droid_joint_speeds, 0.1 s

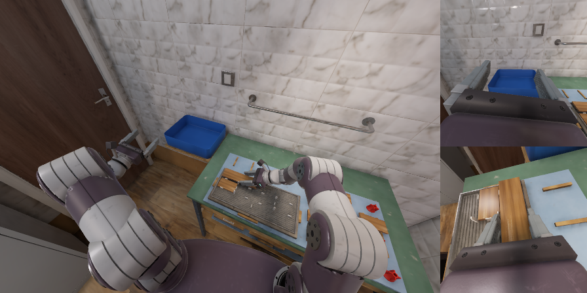R joints 2 29 54 71 -98 -53 -147, 496 -30 67, 20 78 -59, 97 -26 -1, 58. L joints 60 -4 59 90 -70 -82 -160, 443 431 333, 98 -16 7, -14 -97 -21, 94. Torso joints 697. Base. Camera 23 17 757, 70 14 -70, 19 -98 0

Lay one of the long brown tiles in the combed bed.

[0.00, -0.07, 0.11, 0.01, 0.12, 0.05, -0.22, 0.50, 0.00, 0.00, 0.00, 0.00, 0.00, 0.00, 0.00, 0.00, 0.001, 0.000, 0.000, 0.00]
